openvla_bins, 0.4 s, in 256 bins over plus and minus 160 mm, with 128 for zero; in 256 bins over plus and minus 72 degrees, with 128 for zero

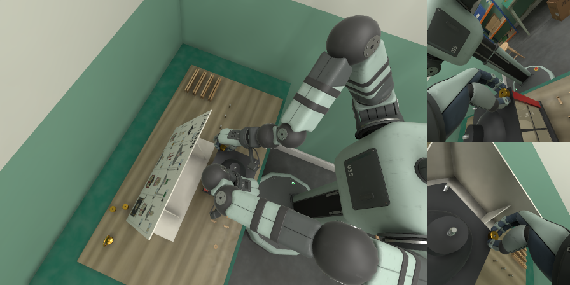R 32 17 742, -15 35 92, -92 -40 0, 14, tips 12 25 104, 21 52 106, 4 52 105, -9 36 46. L 100 168 686, -1 38 93, -100 -3 0, 15, tips 12 -24 104, 20 -53 105, 5 -52 106, -8 -37 46. Base. Camera 880, 8 -38 -92

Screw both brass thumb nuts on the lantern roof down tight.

128 127 128 128 126 124 1 125 119 131 130 135 130 128 133 131 128 128 128 129 128 128 128 126 124 39 130 134 130 129 124 129 128 124 130 128 128 128 128 128 128
